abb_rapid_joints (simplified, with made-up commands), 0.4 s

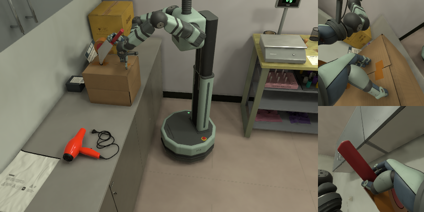R joints 75 33 78 105 -54 20 -73, 563 28 1227, 44 90 -1, 61 -29 73, 15, tips 14 24 103, 17 52 104, 0 51 104, -12 51 101. L joints 128 12 18 90 -23 -38 -76, 507 58 1064, 1 -3 -100, 4 100 -3, 81, tips 13 9 102, 18 -89 104, 3 -90 105, -11 -90 102. Torso joints 822. Base. Camera 653 1513 1895, -19 -74 -64, -96 28 -4
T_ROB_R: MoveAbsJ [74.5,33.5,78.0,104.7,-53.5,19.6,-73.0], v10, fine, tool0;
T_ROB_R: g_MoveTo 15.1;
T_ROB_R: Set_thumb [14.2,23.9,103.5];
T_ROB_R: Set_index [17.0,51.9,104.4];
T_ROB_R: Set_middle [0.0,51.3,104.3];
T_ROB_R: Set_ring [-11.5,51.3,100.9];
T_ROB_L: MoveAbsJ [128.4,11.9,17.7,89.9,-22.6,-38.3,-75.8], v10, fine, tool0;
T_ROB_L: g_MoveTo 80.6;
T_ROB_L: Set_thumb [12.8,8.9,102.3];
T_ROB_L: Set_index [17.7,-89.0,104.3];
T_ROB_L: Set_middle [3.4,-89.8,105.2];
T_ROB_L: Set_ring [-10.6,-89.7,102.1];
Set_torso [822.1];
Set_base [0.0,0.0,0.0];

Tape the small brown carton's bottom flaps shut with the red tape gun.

T_ROB_R: MoveAbsJ [76.6,33.0,78.9,93.8,-51.6,9.4,-71.7], v150, fine, tool0;
T_ROB_R: g_MoveTo 0.2;
T_ROB_R: Set_thumb [26.2,68.4,73.2];
T_ROB_R: Set_index [16.6,27.4,92.7];
T_ROB_R: Set_middle [4.5,34.0,94.9];
T_ROB_R: Set_ring [-10.6,44.6,98.2];
T_ROB_L: MoveAbsJ [127.3,12.3,17.7,89.6,-22.8,-38.0,-76.2], v20, fine, tool0;
T_ROB_L: Set_thumb [13.8,6.1,102.6];
T_ROB_L: Set_index [17.9,-89.0,104.3];
T_ROB_L: Set_middle [3.7,-87.8,105.4];
T_ROB_L: Set_ring [-10.7,-89.8,102.1];
Set_base [0.0,-0.2,0.0];
